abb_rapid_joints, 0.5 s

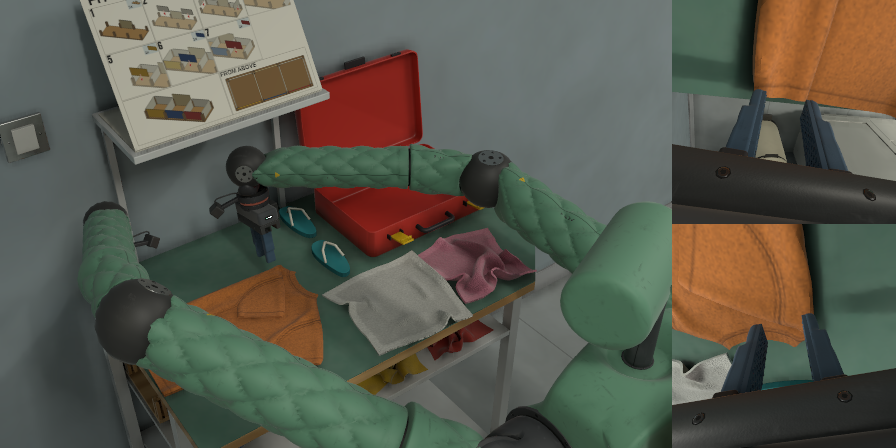R joints 97 3 -93 58 -74 98 -35, 898 153 875, -21 -1 -98, 98 1 -21, 32. L joints -57 141 37 73 128 -82 -74, 891 468 864, -21 0 -98, -98 -1 21, 32. Torso joints 462. Camera -407 791 1978, 69 -43 -58, -55 -83 -3
T_ROB_R: MoveAbsJ [96.5,3.1,-92.6,57.6,-74.1,98.2,-35.4], vmax, fine, tool0;
T_ROB_R: g_MoveTo 31.7;
T_ROB_L: MoveAbsJ [-57.3,141.1,36.8,72.5,127.7,-82.3,-74.3], vmax, fine, tool0;
T_ROB_L: g_MoveTo 31.5;
Set_torso [462.2];

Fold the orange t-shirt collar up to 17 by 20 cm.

T_ROB_R: MoveAbsJ [98.8,7.9,-92.5,76.4,-77.2,92.6,-22.2], vmax, fine, tool0;
T_ROB_L: MoveAbsJ [-47.7,133.3,34.4,88.6,121.6,-75.7,-67.0], vmax, fine, tool0;
